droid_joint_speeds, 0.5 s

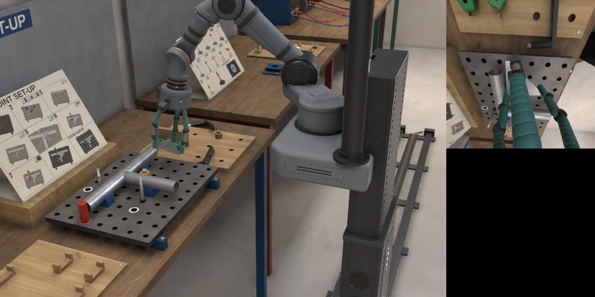R joints 50 -61 39 106 4 31 38, 566 -13 109, 14 12 -98, -69 -70 -18, 87. Torso joints 861. Base. Camera -300 1414 917, 38 -81 -45, -91 -41 -4

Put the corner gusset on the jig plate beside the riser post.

[-0.31, -0.09, 0.02, -0.05, 0.06, -0.15, 0.42, 0.41, 0.000, 0.000, 0.000, 0.000]
